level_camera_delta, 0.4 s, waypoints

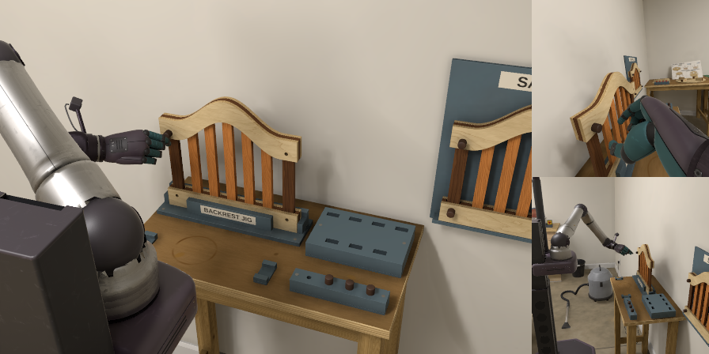R -268 734 1289, 49 56 67, 87 -38 -32, 20, tips 15 22 124, 15 71 125, 7 43 74, -10 41 65, -21 39 60. Base. Camera 1761, -1 54 84, 100 2 0

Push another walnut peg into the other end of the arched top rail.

R566529425455483501499t500500500i500500500m500500500r500499500l500500500 B500500500
